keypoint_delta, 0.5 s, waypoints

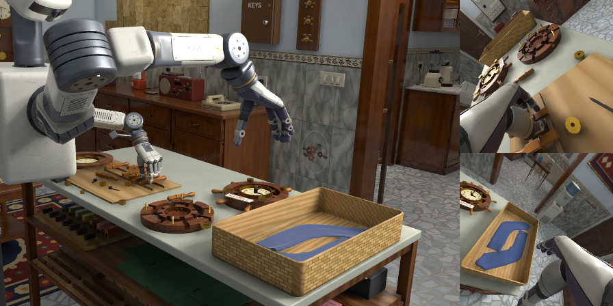R 74 245 1096, 0 100 0, 84 0 55, 96, tips 15 -12 123, 21 106 124, 4 106 125, -13 107 122, -28 104 102. L -287 568 1762, 0 100 0, -71 0 71, 6, tips 15 -32 124, 16 -63 125, 6 -43 74, -10 -40 66, -22 -39 59. Base. Camera 599, 1 25 97, 100 -3 0

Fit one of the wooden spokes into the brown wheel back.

R500500500 L500500500504500495495500505t500491498i501508499m500500497r500500497l501499498 B500500500
